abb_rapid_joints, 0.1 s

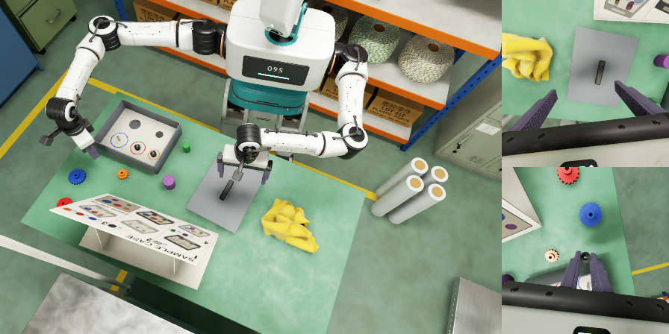R joints 98 82 -98 81 -89 90 -141, 413 -572 81, 0 0 -100, -65 -76 0, 21. L joints 91 3 -78 81 90 -102 79, 439 -45 146, 0 0 -100, 0 -100 0, 128. Torso joints 306. Base. Camera 876 -39 1171, -42 1 -91, -14 99 8
T_ROB_R: MoveAbsJ [98.1,82.1,-97.8,80.9,-88.9,90.1,-141.0], vmax, fine, tool0;
T_ROB_R: g_MoveTo 20.5;
T_ROB_L: MoveAbsJ [91.4,3.1,-78.1,81.4,89.7,-102.0,78.5], vmax, fine, tool0;
T_ROB_L: g_MoveTo 128.0;
Set_torso [306.5];
Set_base [0.0,0.0,0.0];

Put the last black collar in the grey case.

T_ROB_R: MoveAbsJ [100.9,86.5,-95.0,88.6,-89.4,95.9,-135.2], vmax, fine, tool0;
T_ROB_R: g_MoveTo 0.0;
T_ROB_L: MoveAbsJ [91.5,3.1,-78.1,81.5,89.7,-102.1,78.6], vmax, fine, tool0;
